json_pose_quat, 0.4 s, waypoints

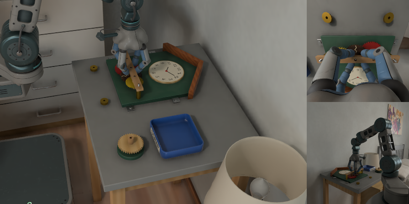R 505 -146 52, 0 0 -100, 68 73 0, 34, tips 0 -26 157, 26 0 158, 0 27 157, -27 0 157. Base. Camera 256 -1266 937, 21 71 -67, 97 -25 4
{"arm": {"position": [0.505, -0.146, 0.052], "rotation": [0.001, 0.365, 0.931, 0.001], "gripper": 0.034, "thumb": [0.000, -0.026, 0.157], "index": [0.026, 0.000, 0.158], "middle": [0.000, 0.027, 0.157], "ring": [-0.027, 0.000, 0.157]}, "base": [0.000, 0.000, 0.000]}

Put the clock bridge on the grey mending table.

{"arm": {"position": [0.505, -0.146, 0.054], "gripper": 0.016, "thumb": [0.000, -0.014, 0.152], "index": [0.008, 0.000, 0.149], "middle": [0.000, 0.009, 0.149], "ring": [-0.010, 0.000, 0.149]}}
